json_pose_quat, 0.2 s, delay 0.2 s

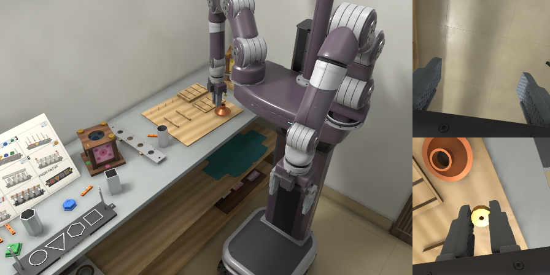R -68 -442 123, 0 0 -100, 33 95 0, 22. L 388 206 332, 0 0 -100, 0 100 0, 94. Base. Camera 1021 464 1108, -57 -51 -65, -66 75 -1
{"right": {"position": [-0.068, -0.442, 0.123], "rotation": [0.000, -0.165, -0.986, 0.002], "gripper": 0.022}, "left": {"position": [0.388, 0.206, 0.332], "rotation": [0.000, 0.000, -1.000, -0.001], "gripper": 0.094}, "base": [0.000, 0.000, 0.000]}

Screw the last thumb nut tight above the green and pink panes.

{"right": {"position": [-0.028, -0.448, 0.196], "rotation": [-0.001, -0.069, -0.998, -0.003], "gripper": 0.000}, "left": {"position": [0.388, 0.207, 0.332]}}
